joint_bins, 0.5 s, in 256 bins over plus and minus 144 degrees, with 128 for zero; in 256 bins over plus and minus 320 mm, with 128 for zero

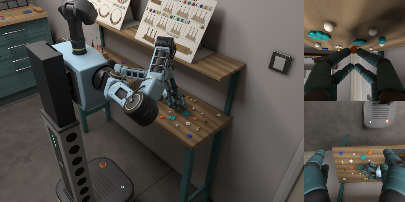R joints 65 110 -29 136 125 -108 -54, 251 -351 1071, 0 0 -100, 0 100 0, 112, tips 19 -66 131, 19 66 131, -19 66 131, -19 -66 131. L joints 51 -8 -70 68 -120 40 72, 461 -284 852, 17 -82 -54, 98 20 0, 10, tips 18 12 131, 19 -15 131, -19 -8 130, -19 7 130. Torso joints 636. Base. Camera -415 -1040 1706, 53 61 -58, 76 -65 1

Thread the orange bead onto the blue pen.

128 128 128 128 128 128 128 255 128 128 128 128 128 128 128 128 128 128 128 128 123 147 132 155 115 135 146 0 128 128 128 128 128 128 128 128 128 128 128 128 128 128 128 128
